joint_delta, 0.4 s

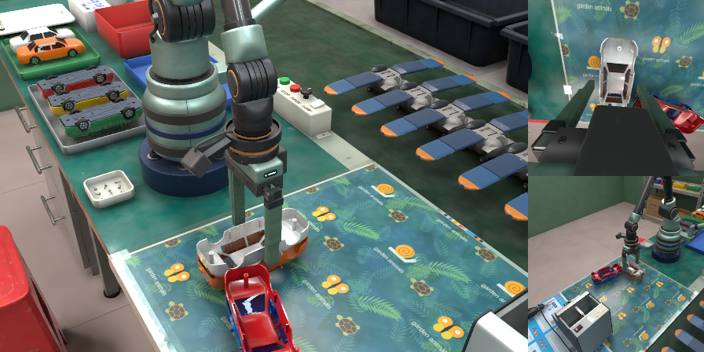R joints 6 10 139 31 -96, 281 -30 64, -1 0 -100, 100 0 -1, 80. Camera 799 -322 581, -70 42 -58, 51 86 -1

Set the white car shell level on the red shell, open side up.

R500508500492500464
